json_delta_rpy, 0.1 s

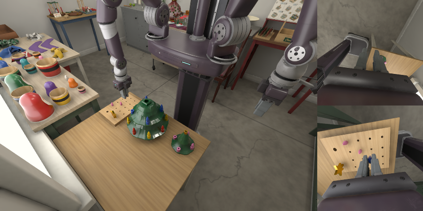R 323 -216 862, 1 0 -100, -100 -5 -1, 12. L 171 415 1051, 0 -1 -100, 99 11 -1, 22. Base. Camera 695 363 1429, -55 -46 -70, -65 76 1

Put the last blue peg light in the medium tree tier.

{"right": {"position": {"x": 8.4, "y": 16.9, "z": 14.5}, "rotation": {"roll": 0.1, "pitch": 0.1, "yaw": 3.2}, "grip": 0.09}, "left": {"position": {"x": -0.3, "y": 0.2, "z": 0.0}}}
